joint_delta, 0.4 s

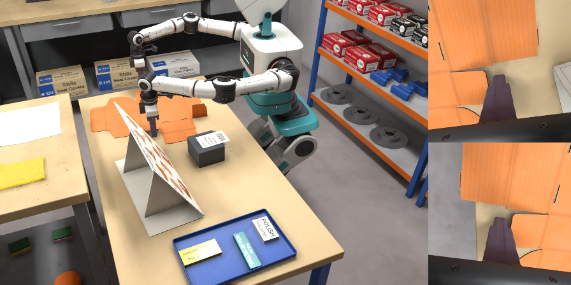R joints 100 23 -106 50 -72 86 -157, 618 -221 815, 0 6 -100, -3 100 6, 0. L joints 98 24 -100 57 -77 87 -146, 603 186 815, 0 -7 -100, -4 100 -7, 0. Torso joints 213. Base. Camera 644 1576 1790, -17 -78 -60, -98 22 -1

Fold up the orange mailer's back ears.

R494512531500530494491500 L494514528509525486498501 B500500500
